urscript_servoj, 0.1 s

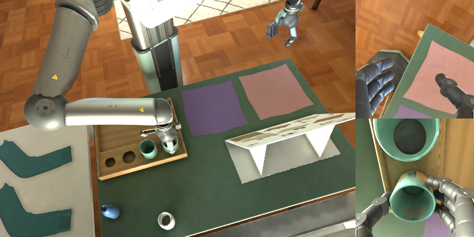R joints 68 52 -106 118 -66 -27 -8, 351 -239 71, -1 -1 -100, -94 34 1, 63, tips 0 -44 145, 23 28 147, 0 37 146, -23 30 147. L joints 96 100 -123 128 -68 -17 -65, 273 452 154, 1 0 -100, 100 0 1, 68, tips 0 44 145, 23 -42 146, 0 -42 146, -23 -42 146. Torso joints 833. Base. Camera 733 -363 933, -45 22 -87, 57 82 -9
servoj([1.1798, 0.9117, -1.8435, 2.0639, -1.1579, -0.4742, -0.1384]) # right
rq_move(127) # right
set_thumb([0.000, -0.044, 0.145]) # right
set_index([0.023, 0.028, 0.147]) # right
set_middle([0.000, 0.037, 0.146]) # right
set_ring([-0.023, 0.030, 0.147]) # right
servoj([1.6838, 1.7388, -2.1459, 2.2277, -1.1951, -0.2971, -1.1313]) # left
rq_move(118) # left
set_thumb([0.000, 0.044, 0.145]) # left
set_index([0.023, -0.042, 0.146]) # left
set_middle([0.000, -0.042, 0.146]) # left
set_ring([-0.023, -0.042, 0.146]) # left
set_torso([0.833])
set_base([0.000, 0.000, 0.0000])

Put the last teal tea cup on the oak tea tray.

servoj([1.2403, 0.9452, -1.8096, 2.1224, -1.2346, -0.4213, -0.0944]) # right
rq_move(107) # right
set_thumb([0.000, -0.050, 0.145]) # right
set_index([0.023, 0.038, 0.147]) # right
set_middle([0.000, 0.044, 0.146]) # right
set_ring([-0.023, 0.039, 0.147]) # right
set_index([0.023, -0.042, 0.147]) # left
set_middle([0.000, -0.042, 0.147]) # left
set_ring([-0.023, -0.042, 0.147]) # left
